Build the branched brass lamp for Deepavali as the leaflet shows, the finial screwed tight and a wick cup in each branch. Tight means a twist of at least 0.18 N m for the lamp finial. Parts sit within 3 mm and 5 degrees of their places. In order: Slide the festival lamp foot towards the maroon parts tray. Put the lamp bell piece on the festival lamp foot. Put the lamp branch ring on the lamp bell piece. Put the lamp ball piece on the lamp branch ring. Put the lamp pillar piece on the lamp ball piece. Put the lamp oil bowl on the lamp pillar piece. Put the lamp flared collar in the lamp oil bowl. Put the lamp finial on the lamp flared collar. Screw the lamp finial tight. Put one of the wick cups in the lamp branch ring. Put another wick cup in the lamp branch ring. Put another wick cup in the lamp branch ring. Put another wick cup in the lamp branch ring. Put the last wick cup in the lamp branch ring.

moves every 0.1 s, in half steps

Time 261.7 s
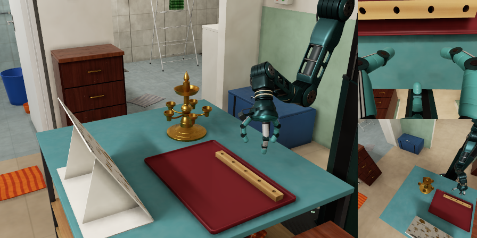C524 R565650529501600500502500600092t500446652i547527652m453527652e613623581

done
